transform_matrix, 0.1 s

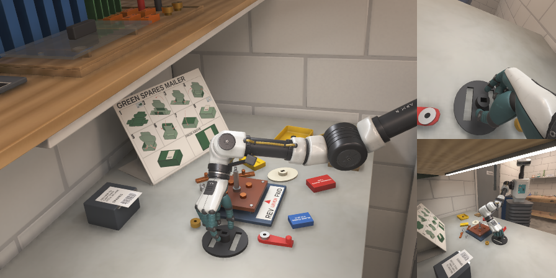R 604 -306 896, -17 20 -96, 79 62 -1, 26, tips 15 18 124, 16 75 125, 6 44 74, -10 40 66, -22 39 59. Base. Camera 795 572 1620, -17 -88 -45, -97 23 -8
matrix: -0.595 0.786 -0.167 0.604 0.759 0.618 0.204 -0.306 0.264 -0.005 -0.965 0.896; gripper: 0.026; thumb: 0.015 0.018 0.124; index: 0.016 0.075 0.125; middle: 0.006 0.044 0.074; ring: -0.010 0.040 0.066; little: -0.022 0.039 0.059
base: 0.000 0.000 0.000

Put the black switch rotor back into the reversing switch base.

matrix: -0.595 0.787 -0.164 0.605 0.760 0.617 0.203 -0.307 0.261 -0.004 -0.965 0.888; gripper: 0.027; index: 0.016 0.076 0.125; middle: 0.006 0.044 0.075; little: -0.021 0.039 0.059
